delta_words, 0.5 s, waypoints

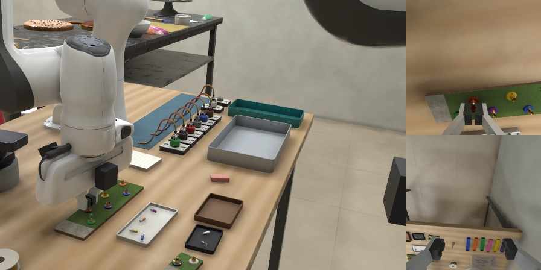R 191 203 258, 0 100 0, -25 0 -97, 80. L -178 415 690, -4 100 2, 49 0 87, 4. Camera 444, 3 37 93, 100 -7 0

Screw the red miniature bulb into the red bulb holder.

R right 0 tipaway 0 L left 1 up 1 cw 66 close 1
